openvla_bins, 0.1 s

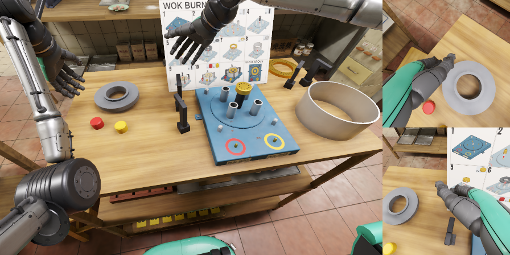R -46 -200 482, -59 70 40, -8 -55 83, 15, tips 67 89 86, 29 111 119, 6 128 123, -18 110 121, -42 96 103. L -300 -144 494, 55 35 76, 82 -7 -56, 10, tips 64 -91 85, 30 -114 118, 6 -117 127, -19 -114 119, -43 -98 103. Base. Head -10 42. Camera 426, 2 -63 -78

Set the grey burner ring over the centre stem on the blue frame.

111 124 128 114 138 150 45 130 127 129 129 130 127 128 128 128 127 131 127 128 129 128 123 116 134 128 143 109 43 128 128 128 128 128 128 128 128 128 128 128 128 128 128 128 128 128 128 128 128
